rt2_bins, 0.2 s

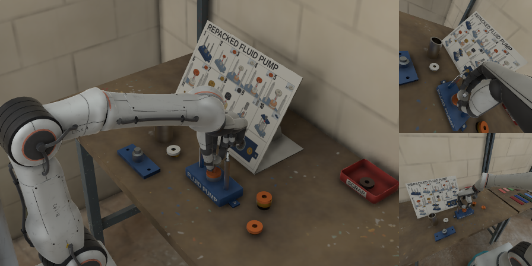R 510 143 99, 2 2 -100, 78 63 3, 30, tips 22 39 177, 34 90 178, 9 91 178, -14 61 79, -31 59 72. Base. Camera -153 -884 1104, 41 68 -60, 86 -52 0

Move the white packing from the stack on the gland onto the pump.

0 128 129 112 128 128 128 226 128 128 128 128 128 128 128 128 128 128 128 128 128 128 128 128 128 128
